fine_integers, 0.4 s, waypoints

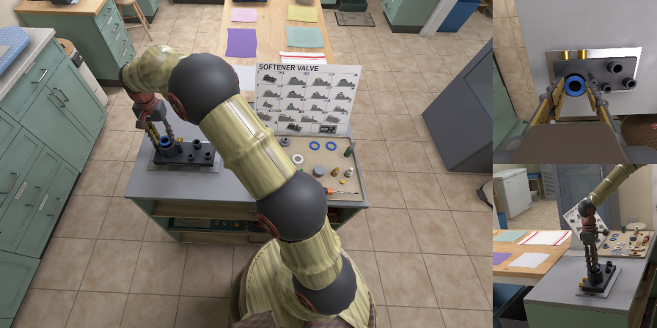R 671 293 133, -1 0 -100, -36 -93 0, 45. Camera 44 174 861, 49 -17 -86, -32 -95 0
67140,29312,13269,30875,-5771,-102,4538

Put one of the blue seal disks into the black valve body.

67120,29278,11984,30892,-5771,-102,4218
